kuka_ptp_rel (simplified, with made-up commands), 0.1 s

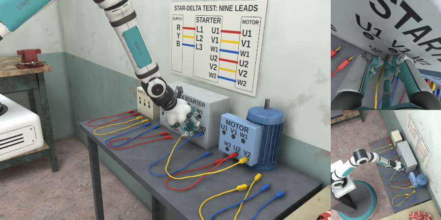R joints 8 45 108 20 -14 94, 702 -112 68, 62 -17 -77, -48 -86 -19, 7, tips 0 -12 140, 5 -2 136, 6 8 138, -4 13 141, -11 -9 141. Torso joints 718. Base. Camera -55 -674 493, 69 63 -35, 68 -74 0

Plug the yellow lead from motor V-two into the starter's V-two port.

PTP_REL {A1 0.05, A2 -0.38, A3 0.85, A4 -0.72, A5 -0.44, A6 0.69}
GRIP(0.0)
